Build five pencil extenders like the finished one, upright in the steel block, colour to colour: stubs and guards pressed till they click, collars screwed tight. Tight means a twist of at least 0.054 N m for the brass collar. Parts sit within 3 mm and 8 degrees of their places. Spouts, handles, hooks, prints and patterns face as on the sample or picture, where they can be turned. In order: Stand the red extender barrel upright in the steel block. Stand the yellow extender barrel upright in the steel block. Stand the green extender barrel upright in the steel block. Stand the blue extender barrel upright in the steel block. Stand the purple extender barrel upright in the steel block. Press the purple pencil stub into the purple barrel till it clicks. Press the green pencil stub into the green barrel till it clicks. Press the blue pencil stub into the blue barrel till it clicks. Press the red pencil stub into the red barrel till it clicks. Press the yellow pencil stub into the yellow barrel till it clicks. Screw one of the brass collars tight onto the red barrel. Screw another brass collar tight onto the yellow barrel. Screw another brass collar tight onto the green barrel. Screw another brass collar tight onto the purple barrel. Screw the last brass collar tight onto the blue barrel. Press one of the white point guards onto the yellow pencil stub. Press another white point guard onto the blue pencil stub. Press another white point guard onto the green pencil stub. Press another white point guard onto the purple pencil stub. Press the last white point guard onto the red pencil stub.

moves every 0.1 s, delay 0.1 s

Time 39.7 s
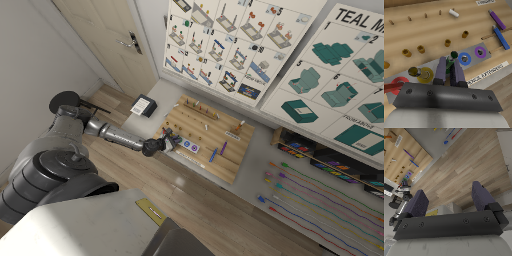C570 R589558213500600500550500413094e619550147 L482686302571557542551499414013e381618301 E537569

hold
L500501500500500500517
hold
hold
hold
hold
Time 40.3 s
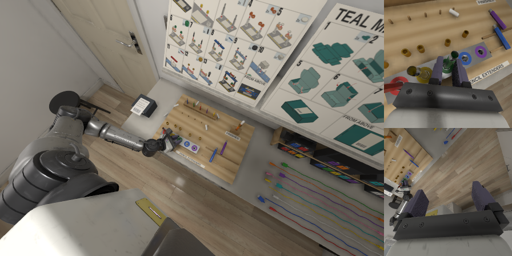C570 R589558213500600500550500413094e619550147 L482687302571557542551499414027e381619301 E537569

hold
L498498499
L494493497
L489485494
L485475491
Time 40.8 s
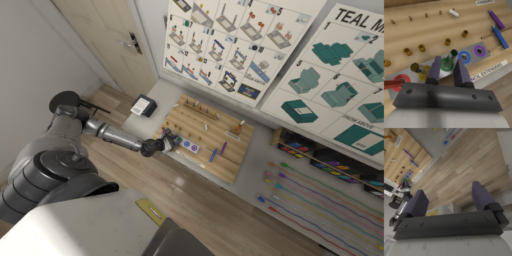C570 R589558213500600500550500413094e619550147 L480684301571557542551499414030e380617301 E537569

L487471486497500502500e489478506
L503482478488499508500e505492511
L521494470479498513504e523511513
L533502466474497516500e539526515
L537506467473496518500e551531516
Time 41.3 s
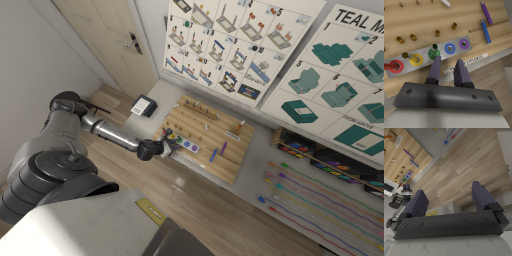C570 R589558213500600500550500413094e619550147 L482676290561574529554488417030e381613305 E537569

L540508473474495520500e562532516
L544508478474495521500
L546508485475494523500
L546507490476493524500
L546507495477493525500
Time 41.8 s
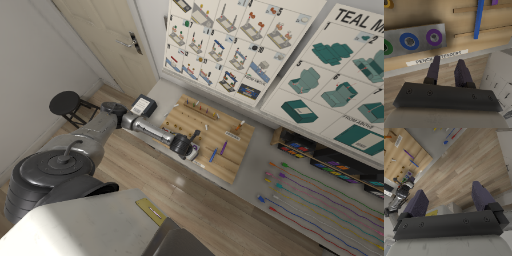C570 R589558213500600500550500413094e619550147 L505680278525596491570476433034e414628312 E537569

L545507499479493526500
L544507502480494527500
L542507504482494526500
L535509505486495523500
L525511505490496518500
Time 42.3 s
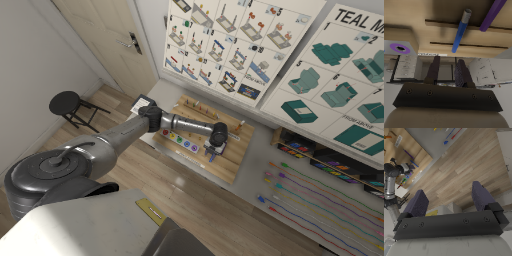C570 R589558213500600500550500413094e619550147 L529684278482588456586492449034e454633310 E537569

L511515503495498510500
L502518501
L499513500
hold
L500500501
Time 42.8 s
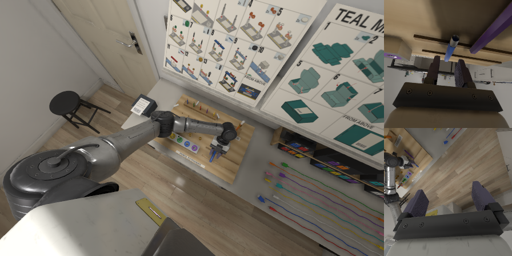C570 R589558213500600500550500413094e619550147 L534690279472582450587500451034e468633304 E537569

hold
hold
hold
L501505500500499500500
L501510500
